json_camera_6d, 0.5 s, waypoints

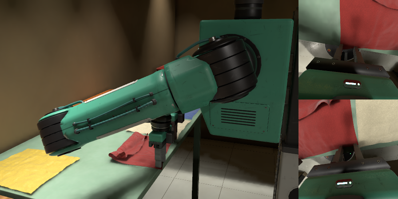R 99 163 1225, 1 97 26, 37 -24 90, 35. L 40 216 1023, 0 97 26, 36 -24 90, 35. Base. Camera 489, -1 -97 -26
{"right": {"position": [0.099, 0.163, 1.225], "rotation": [-0.928, -0.091, 0.362, 0.374, -0.243, 0.895], "gripper": 0.035}, "left": {"position": [0.040, 0.216, 1.023], "rotation": [-0.932, -0.090, 0.351, 0.362, -0.242, 0.900], "gripper": 0.035}, "base": [0.000, 0.000, 0.000]}

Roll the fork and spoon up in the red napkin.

{"right": {"position": [0.094, 0.166, 1.227], "rotation": [-0.928, -0.091, 0.362, 0.374, -0.244, 0.895], "gripper": 0.035}, "left": {"position": [0.036, 0.220, 1.026], "rotation": [-0.932, -0.090, 0.351, 0.362, -0.242, 0.900], "gripper": 0.035}, "base": [0.000, 0.000, 0.000]}
